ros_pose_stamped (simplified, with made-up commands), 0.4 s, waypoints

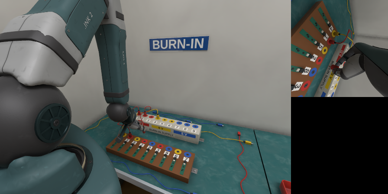R 436 183 107, 65 -27 -71, 20 96 -18, 0, tips 16 36 124, 16 58 126, 7 45 62. Base. Camera 62 -236 508, 64 66 -39, 70 -71 -6
pose: {position: {x: 0.4359, y: 0.1835, z: 0.1073}, orientation: {x: 0.062, y: 0.922, z: -0.123, w: 0.361}}
gripper: {position: 0.0003}
thumb: {thumb_x: 0.0160, thumb_y: 0.0364, thumb_z: 0.1237}
index: {index_x: 0.0162, index_y: 0.0582, index_z: 0.1261}
middle: {middle_x: 0.0068, middle_y: 0.0451, middle_z: 0.0621}
base: {forward: 0.0000, left: 0.0000, turn_left: 0.000}

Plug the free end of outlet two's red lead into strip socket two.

pose: {position: {x: 0.4356, y: 0.1835, z: 0.0787}, orientation: {x: 0.065, y: 0.919, z: -0.116, w: 0.370}}
gripper: {position: 0.0000}
thumb: {thumb_x: 0.0170, thumb_y: 0.0454, thumb_z: 0.1207}
index: {index_x: 0.0168, index_y: 0.0478, index_z: 0.1220}
middle: {middle_x: 0.0068, middle_y: 0.0451, middle_z: 0.0631}
base: {forward: 0.0000, left: 0.0000, turn_left: 0.001}
